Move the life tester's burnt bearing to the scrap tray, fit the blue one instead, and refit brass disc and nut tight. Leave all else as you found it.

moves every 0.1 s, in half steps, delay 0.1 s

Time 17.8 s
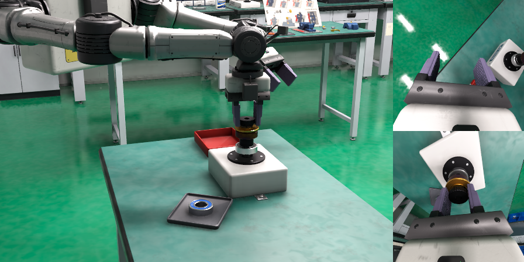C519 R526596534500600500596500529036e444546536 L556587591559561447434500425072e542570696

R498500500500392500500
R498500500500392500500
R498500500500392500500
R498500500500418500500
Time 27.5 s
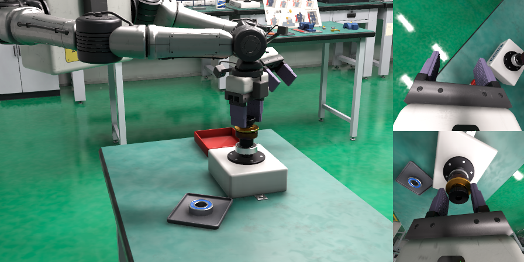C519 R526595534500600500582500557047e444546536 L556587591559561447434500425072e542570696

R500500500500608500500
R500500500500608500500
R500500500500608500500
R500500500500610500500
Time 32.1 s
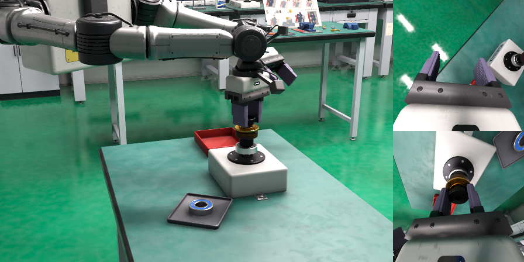C519 R526595534500600500444500417036e444546536 L556587591559561447434500425072e542570696

R498500500500392500500
R498500500500392500500
R498500500500392500500
R498500500500392500500
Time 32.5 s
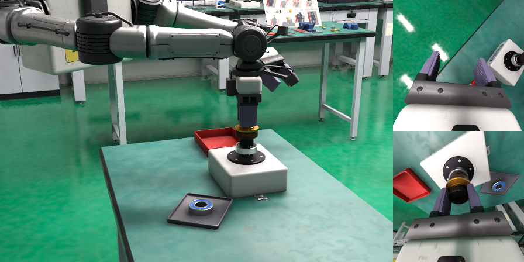C519 R526595534500600500522500402036e444546536 L556587591559561447434500425072e542570696

R498500500500392500500
R498500500500392500500
R498500500500390500500
R498500500500390500500
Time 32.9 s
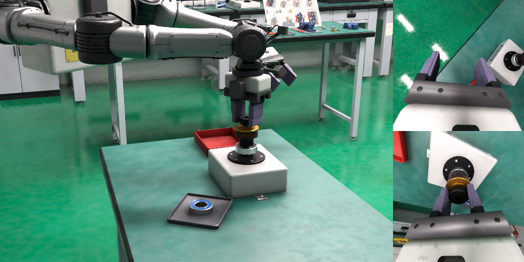C519 R526595534500600500586500449036e444546536 L556587591559561447434500425072e542570696

R498500500500392500500
R498500500500392500500
R498500500500392500500
R498500500500392500500
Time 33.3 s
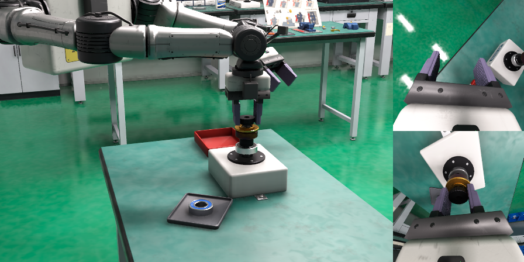C519 R526595534500600500596500528036e444546536 L556587591559561447434500425072e542570696

R498500500500390500500
R500500500500390500500
R500500500500392500500
R500500500500420500500
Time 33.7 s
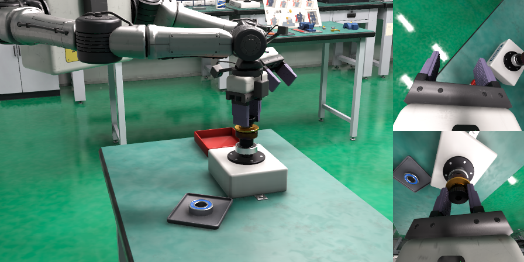C519 R526595534500600500544500590036e444546536 L556587591559561447434500425072e542570696

R500500500500464500500
hold
hold
R500500500500500500511
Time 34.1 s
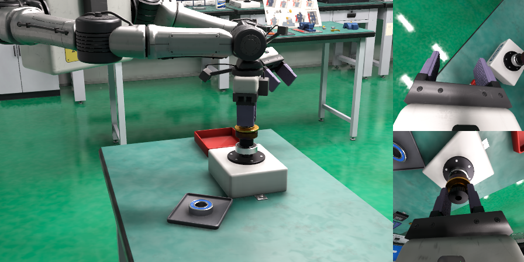C519 R526595534500600500520500598036e444546536 L556587591559561447434500425072e542570696

hold
hold
hold
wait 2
R500500500500510500500
